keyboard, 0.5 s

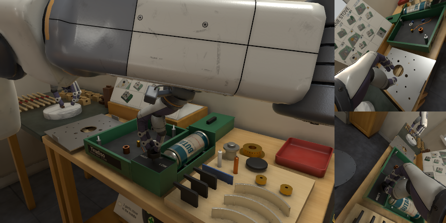R -46 287 537, 0 100 0, -78 0 63, 6, tips 15 34 124, 23 56 125, 5 55 125, -10 43 56, -22 42 51. L -382 254 837, 0 100 0, -97 0 -25, 24, tips 15 -27 124, 24 -66 125, 7 -67 125, -10 -40 66, -21 -39 59. Base. Camera 1186, -1 34 94, 100 3 0

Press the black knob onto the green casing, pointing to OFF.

R> f2 w1 q1 x6
